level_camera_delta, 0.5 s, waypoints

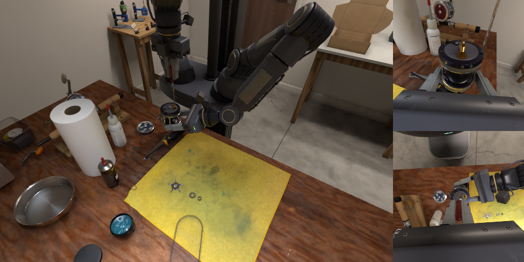R -78 352 638, 0 100 -1, 84 0 -54, 11. L -89 522 606, -91 34 25, 27 1 96, 69. Base. Camera 594, 0 69 73, 100 0 0

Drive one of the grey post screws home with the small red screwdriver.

R502502496500639500489 L500498500501500501490 B500500500
